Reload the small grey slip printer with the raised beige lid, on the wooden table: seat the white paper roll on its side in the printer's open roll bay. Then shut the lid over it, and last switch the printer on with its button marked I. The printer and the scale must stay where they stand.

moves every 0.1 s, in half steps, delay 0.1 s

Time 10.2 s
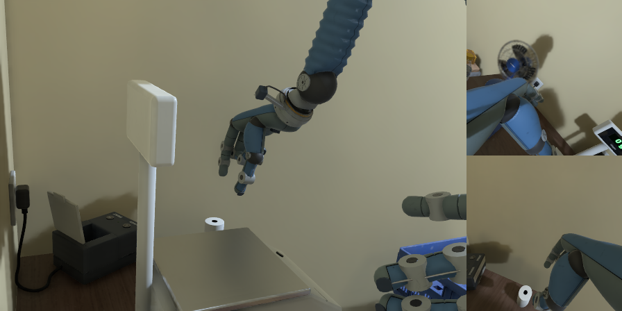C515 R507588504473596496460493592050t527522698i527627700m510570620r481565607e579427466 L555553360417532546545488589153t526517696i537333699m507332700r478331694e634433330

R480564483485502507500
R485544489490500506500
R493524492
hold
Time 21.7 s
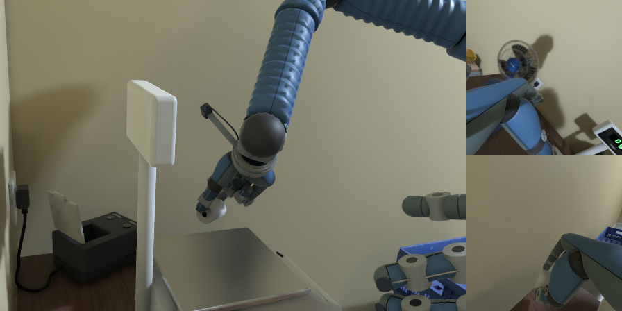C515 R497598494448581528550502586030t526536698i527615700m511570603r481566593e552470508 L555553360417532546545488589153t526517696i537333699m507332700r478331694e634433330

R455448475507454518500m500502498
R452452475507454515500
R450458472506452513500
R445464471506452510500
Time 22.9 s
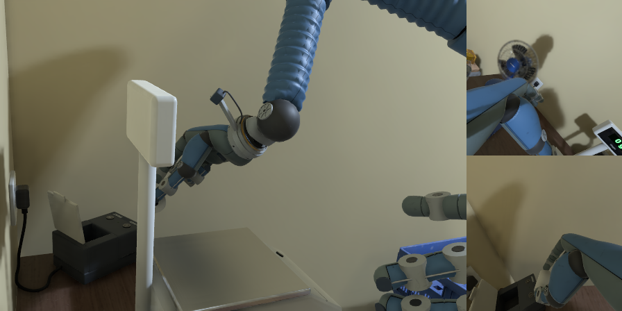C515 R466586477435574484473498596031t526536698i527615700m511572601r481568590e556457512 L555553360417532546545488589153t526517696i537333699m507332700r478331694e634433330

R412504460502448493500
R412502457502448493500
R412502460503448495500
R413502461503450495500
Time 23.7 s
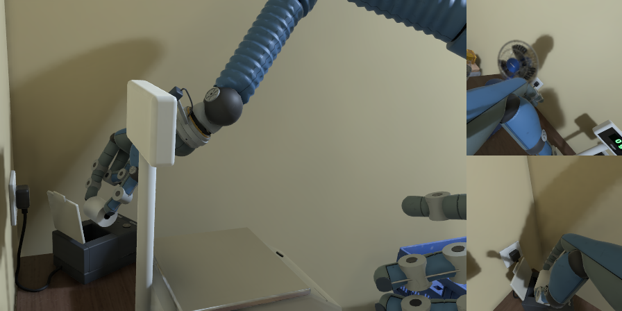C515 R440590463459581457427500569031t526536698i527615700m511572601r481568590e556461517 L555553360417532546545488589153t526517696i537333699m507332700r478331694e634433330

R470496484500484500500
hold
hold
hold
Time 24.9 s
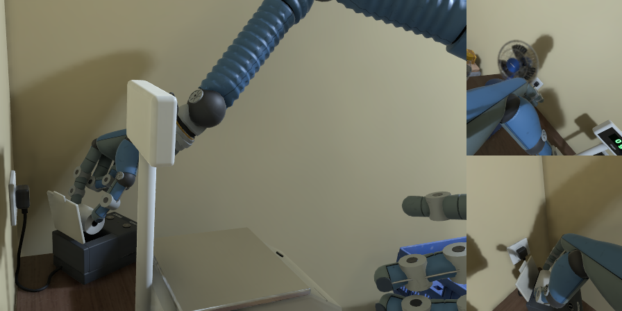C515 R435594461464581454421500562031t526536698i527615700m511572601r481568590e554465516 L555553360417532546545488589153t526517696i537333699m507332700r478331694e634433330

R503534500
R504534502t501507499i501493499r500501500
R504526499t500502500i500498500
R503520500t500499500i500501500r500499500
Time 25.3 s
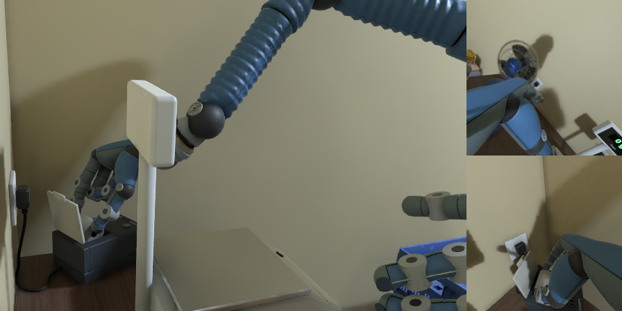C515 R434600461464581454421500562032t527536698i527615700m511572601r481568590e553470515 L555553360417532546545488589153t526517696i537333699m507332700r478331694e634433330

Rt500498500i500502500r500499500
Rt500497500i500503500
R506498500t500494500i500505500m500499502r500500502
Rt500493500m500499509r500498508
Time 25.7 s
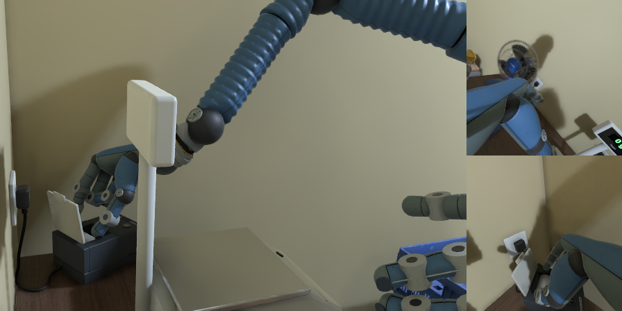C515 R434602461464581454421499562036t526533698i527618700m511572601r481568590e552473515 L555553360417532546545488589153t526517696i537333699m507332700r478331694e634433330

Rt500495500m500499509r500497510
Rm500500510r500497510
R504494502m500500509r500499508
R507478505504496502500m500499508
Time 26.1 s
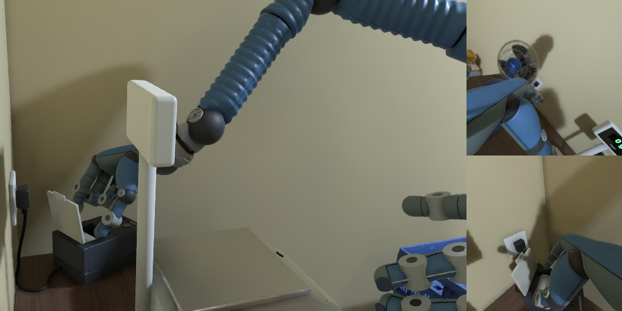C515 R435602461464581454421499562043t526528698i527622700m511571613r482564602e552473515 L555553360417532546545488589153t526517696i537333699m507332700r478331694e634433330

R511456506510492505500
R515424511520484511500r500500501e512456508
R518402511529476515500m500500501r500500501e519438510
R514398504534472518500
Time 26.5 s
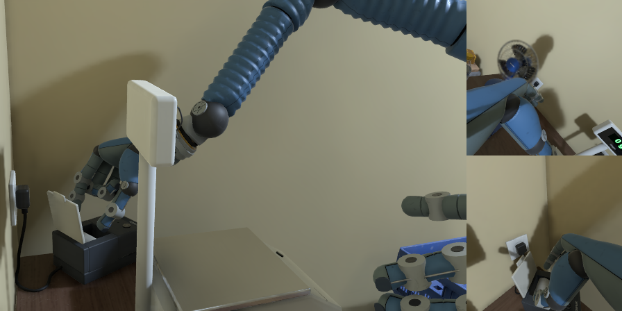C515 R436596462463582457418493557042t526528698i527622700m511569619r482564606e553469517 L555553360417532546545488588153t526517696i537333699m507332700r478331694e634433330

R506408495538470520500
R496428480538470520500
R487442469540470521500
R482452460538470523500
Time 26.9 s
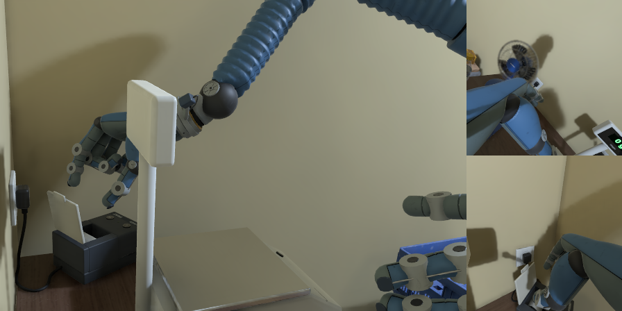C515 R436582462460586468412474541042t526528698i527622700m511569619r482564606e557459518 L555553360417532546545488589153t526517696i537333699m507332700r478331694e634433330

R480456459538470523500
R479456457538470523500
R479456457537472524500
R480460462534474521500
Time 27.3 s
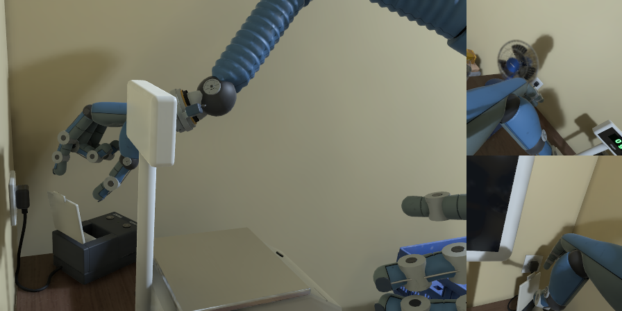C515 R432576456454587479411458518042t526528698i527622700m511569619r482564606e557456511 L555553360417532546545488589153t526517696i537333699m507332700r478331694e634433330

R486466465530476519500
R488474474523482514500
R493480482518486511500
R496486490
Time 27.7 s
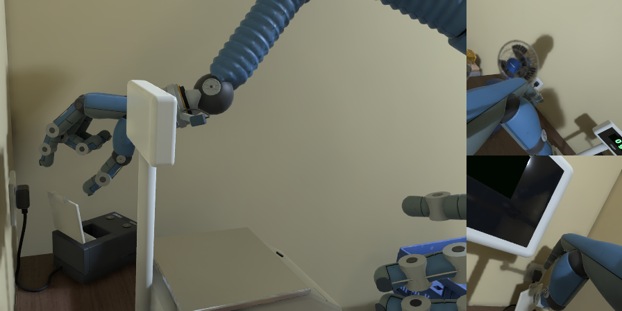C515 R429572452449585487415448500042t526528698i527622700m511569619r482564606e557454504 L555553360417532546545488589153t526517696i537333699m507332700r478331694e634433330

hold
hold
hold
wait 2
Rt507503500i500505500m500500502
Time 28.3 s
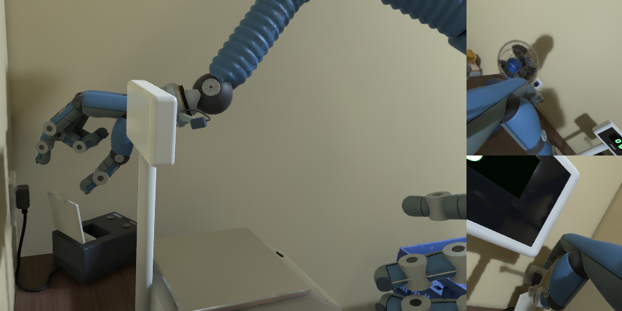C515 R428571451447584488416446496042t526528698i527622700m511569619r482564606e557454503 L555553360417532546545488589153t526517696i537333699m507332700r478331694e634433330

Rt547527497i500524499m499501523r500499511
Rt579561477i506571483m496548572r498514552
Rt576590450i512585467m496631568r492579583
Rt530601431i516568464m498660519r489648548
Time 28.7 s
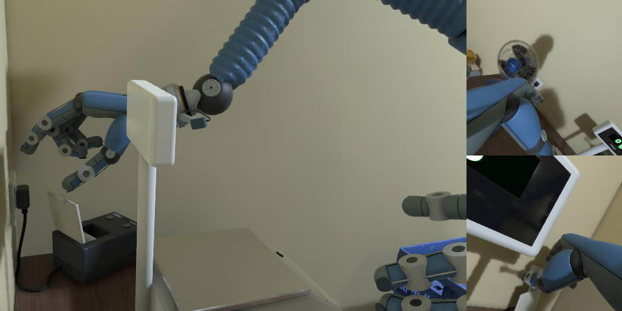C515 R428571451447584488416446496038t593568688i529673693m508591677r480568644e557454503 L555553360417532546545488589153t526517696i537333699m507332700r478331694e634433330

Rt488580440i512538472m501616475r491642496
Rt476543469i509531474r496581469
R483480493t486511495i502509493m503524482
R481484487t496488511i494467524m503483507r500490507
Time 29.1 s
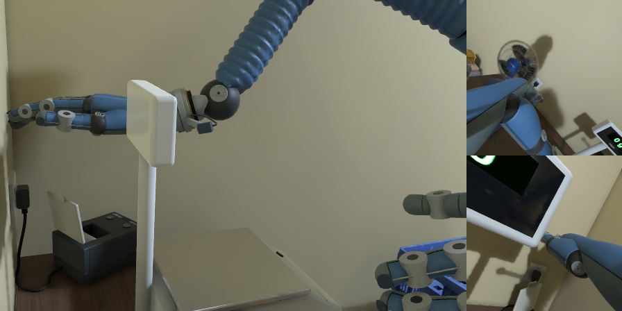C515 R431572453445583488417445499032t599662620i540720663m504719686r470723664e557455504 L556553361417532546545488588153t526517696i537333699m507332700r478331694e634433330

Rt490466520i489419542m503409511r503431529
R487494491t473445517i494375532m507360464r508363500
R500504500t454432501i500389507m505383427r510365440 L504498502
Rt457445490i502438495m505448430r508421417
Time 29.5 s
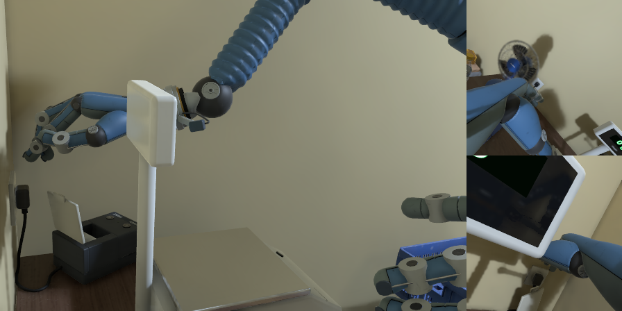C515 R427571450447584488416446497000t576618642i530616705m507594674r476610682e556455502 L555554359417532546544488589153t526517696i537333699m507332700r478331694e634433330

Rt470465489i501480495r503480444
Rt484488495m500499491r501498482
Rt494497496i501495499m500500496r500499496 L503498500
R495502491t498498497i500502501 L500498497
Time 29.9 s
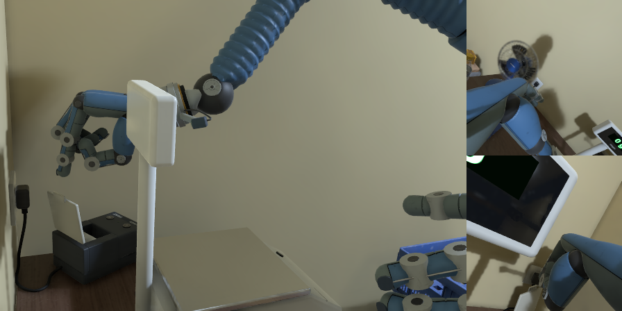C515 R428570451447584488416446496000t539573632i531579699m511570621r481565608e557454503 L555553360417532546545488589153t526517696i537333699m507332700r478331694e634433330

R487510479500500503500t498498497i500499500r500500499
R478524466i500497499
R472542458500500506500
R477556464
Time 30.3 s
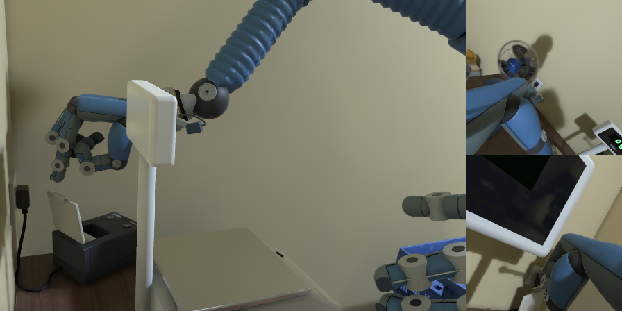C515 R425573448447584488416446496000t537570629i531578699m511570620r481564607e556457501 L555553360417532546545488589153t526517696i537333699m507332700r478331694e634433330

R489570481500500506500
R508564503501500504500e479572494
R528548529504500502500
R542526551508502501500
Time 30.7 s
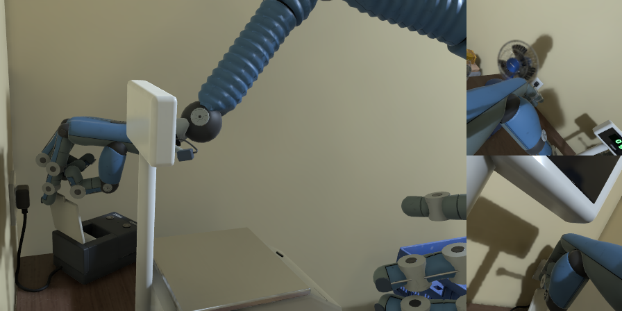C515 R423584445445583489417445496000t537570629i532577699m511570620r481565607e552466496 L555553360417532546545488589153t526517696i537333699m507332700r478331694e634433330

R552512563511502498500 L506498500
R556508568516502497500
R557518569517504496500
R553530565519504494500
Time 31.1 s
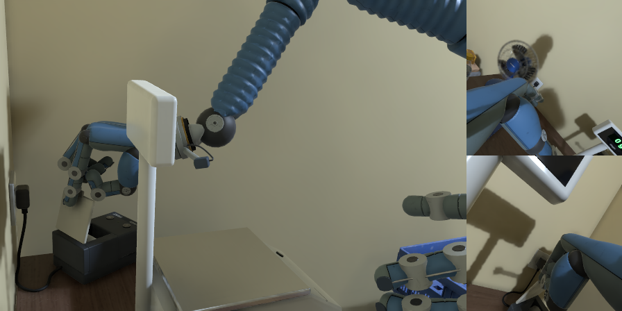C515 R431587455445583494417445493000t537570629i532577699m511570620r481564607e553465501 L555553360417532546545488589153t526517696i537333699m507332700r478331694e634433330

R550546560518504493500
R540556550516504494500
R533558538
R522554526509502498500
